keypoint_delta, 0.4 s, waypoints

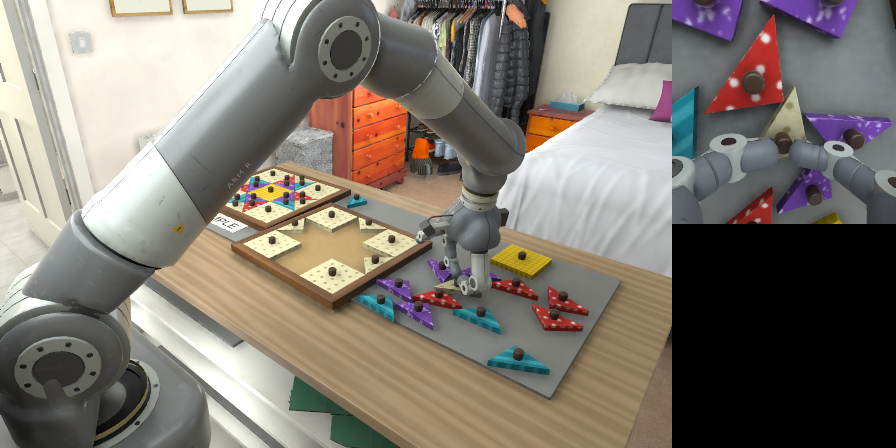R 235 498 768, -4 99 15, -25 -16 96, 8, tips 0 -17 158, 30 124 157, 0 14 161, -30 125 157. Base. Camera 533, 0 44 90, 100 1 0

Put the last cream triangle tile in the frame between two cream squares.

R499492500499498507502501492t500501499i500494505m500495498r500495504 B500500500
